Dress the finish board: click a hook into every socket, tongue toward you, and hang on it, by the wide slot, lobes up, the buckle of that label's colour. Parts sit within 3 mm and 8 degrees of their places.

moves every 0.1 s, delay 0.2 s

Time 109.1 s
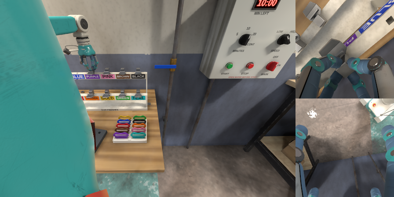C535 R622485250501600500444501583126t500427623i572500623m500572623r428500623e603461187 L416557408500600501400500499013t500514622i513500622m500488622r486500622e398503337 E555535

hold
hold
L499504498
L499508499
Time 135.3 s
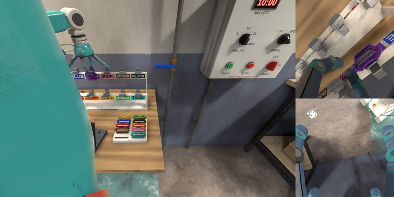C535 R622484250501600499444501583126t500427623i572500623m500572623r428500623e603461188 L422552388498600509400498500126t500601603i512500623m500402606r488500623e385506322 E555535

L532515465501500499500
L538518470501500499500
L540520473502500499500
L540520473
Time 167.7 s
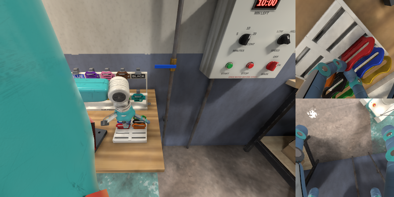C535 R622484250501600500444501583126t500427623i572500623m500572623r428500623e603461188 L473600341500598519400500500126t500601603i505500623m500402606r493500623e404533313 E555535

L500471500
L499463500
L495463501
L489467503
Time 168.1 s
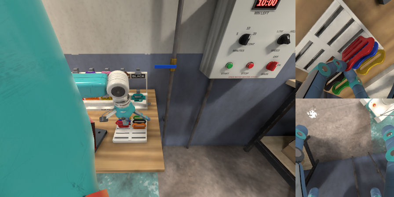C535 R622484250501600500444501583126t500427623i572500623m500572623r428500623e603461188 L473592342500598519400500500126t500601603i505500623m500402606r493500623e402531314 E555535

L478479507499499500500e482485499
L466490512498499500500e474480493
L456497515498500500500e469475490
L451500516497500501500
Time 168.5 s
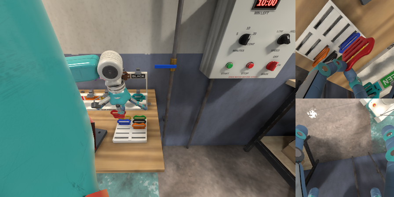C535 R622484250501600500444501583126t500427623i572500623m500572623r428500623e603461188 L468579343500598519400500500126t500601603i505500623m500402606r493500623e397525316 E555535

L450501516497500501500
L450501517497500501500
L450501517497500501500
L450501517497500500500
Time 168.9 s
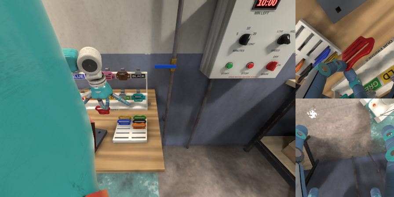C535 R622484250501600500444501583126t500427623i572500623m500572623r428500623e603461188 L448579350500599514400500500126t500601603i505500623m500402606r493500623e383513312 E555535

L449501517497500500500
L450501516497500501500e489484490
L452501518498499501500
L453501520498499501500
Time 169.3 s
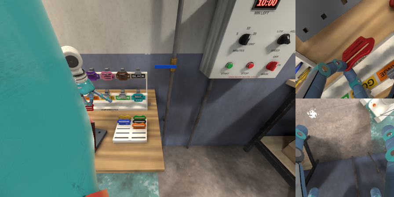C535 R622484250501600500444501583126t500427623i572500623m500572623r428500623e603461188 L429580357499600510400499500126t500601603i505500623m500402606r493500623e375502308 E555535

L460501523
L468502525499500500500
L479502521
L488501515
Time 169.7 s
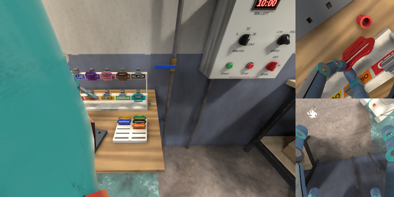C535 R622485250501600500444501583126t500427623i572500623m500572623r428500623e603461188 L406582367499600506400499499126t500601603i505500623m500402606r493500623e373498307 E555535

L494500508
hold
hold
hold
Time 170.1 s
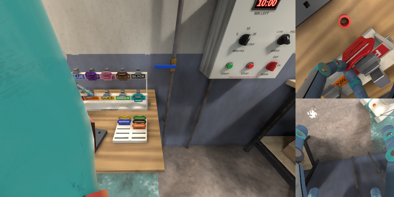C535 R622485250501600500444501583126t500427623i572500623m500572623r428500623e603461187 L400583374499600505400499499126t500601603i505500623m500402606r493500623e375499310 E555535

hold
L500499499
hold
L500499499
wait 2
L499500505499501500500
L499500510
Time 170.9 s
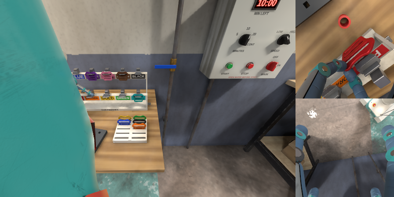C535 R622485250501600500444501583126t500427623i572500623m500572623r428500623e603461188 L400583374499600505400499499126t500601603i505500623m500402606r493500623e375499310 E555535

L500500513
L499500512
L499501511
L499501508
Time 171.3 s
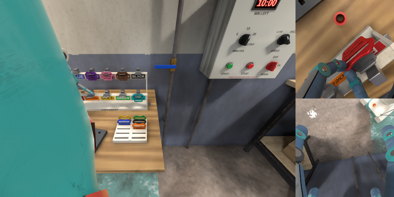C535 R622485250501600500444501583126t500427623i572500623m500572623r428500623e603461188 L400583377499600504400499500126t500601603i505500623m500402606r493500623e377500313 E555535

L500500505
hold
hold
L499499499
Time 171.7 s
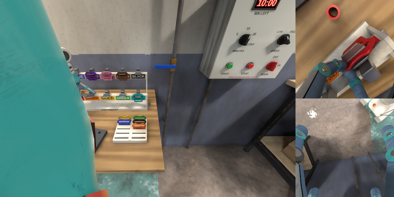C535 R622485250501600500444501583126t500427623i572500623m500572623r428500623e603461187 L400584381499600504400499500126t500601603i505500623m500402606r493500623e379501316 E555535

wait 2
Li508500500r491500500
Li509500501
Li510500500r491500500
Li506500501
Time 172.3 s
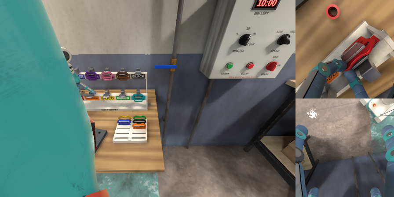C535 R622485250501600500444501583126t500427623i572500623m500572623r428500623e603461187 L400584381499600505400499500126t500601603i506500623m500402606r492500622e379501316 E555535

Li500500501r501500501
Lr503500501
Li497500500
Lr503500500
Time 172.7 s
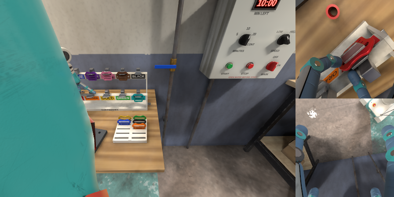C535 R622485250501600500444501583126t500427623i572500623m500572623r428500623e603461188 L400584381499600505400499500126t500601603i514500623m500402606r484500623e379501316 E555535

hold
hold
L500491499
L500483498
